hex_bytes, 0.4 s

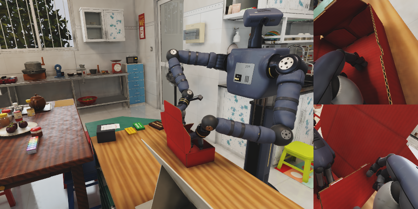R 114 442 1018, -6 92 -40, -67 -33 -67, 42, tips 15 7 119, 15 84 121, 7 44 74, -10 40 66, -21 39 59. L 182 540 905, 1 100 -2, 58 -2 -81, 88, tips 15 5 124, 23 -98 125, 6 -98 125, -10 -40 66, -21 -39 59. Base. Camera 1299, -1 29 96, 100 3 0

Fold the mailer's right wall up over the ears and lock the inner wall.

80F7B582C80F81C5E18F880080080080680C7FE8008008008008008008008008008008008008008008001AE8008008008008008008017F27FE800800800800800800800800800
